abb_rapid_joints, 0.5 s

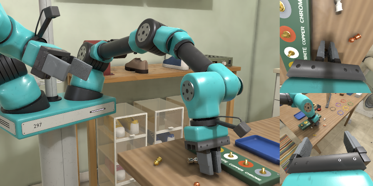R joints 16 18 118 112 29 17, 592 -274 248, 84 39 -38, 47 -87 16, 94. L joints -13 76 44 158 -51 2, 825 -63 18, 25 -9 -96, -35 -94 0, 13. Camera 1116 -614 335, -67 71 -22, 72 69 0
T_ROB_R: MoveAbsJ [16.0,17.7,117.9,112.5,29.4,17.1], vmax, fine, tool0;
T_ROB_R: g_MoveTo 94.0;
T_ROB_L: MoveAbsJ [-12.6,75.7,44.1,158.0,-50.8,2.4], vmax, fine, tool0;
T_ROB_L: g_MoveTo 13.1;

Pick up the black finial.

T_ROB_L: MoveAbsJ [-13.0,74.9,43.6,157.1,-53.1,1.9], vmax, fine, tool0;
T_ROB_L: g_MoveTo 7.9;
